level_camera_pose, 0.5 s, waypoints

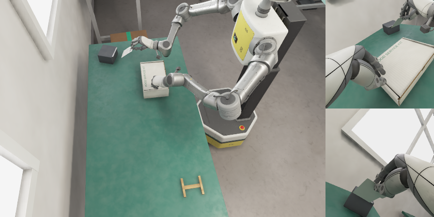R -193 1126 1228, -81 58 14, -57 -82 10, 0, tips 18 45 133, 25 57 135, 6 57 136, -11 53 130. L -4 1163 931, 9 94 33, 96 2 -29, 7, tips 17 -39 135, 25 -62 136, 7 -62 136, -11 -63 131. Base. Camera 1296, 1 84 54, 100 -1 0
R452782557419558514443418510000t500500500i500500500m500500500r500500500 L499791483509594533596502471007t500500500i500500500m500500500r500500500 B500500500

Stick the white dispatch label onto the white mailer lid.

R471780536418558502442418501000t498513495i498492497m500494497r500501500 L496790486512598518580501440007t500501500i500499500r500499500
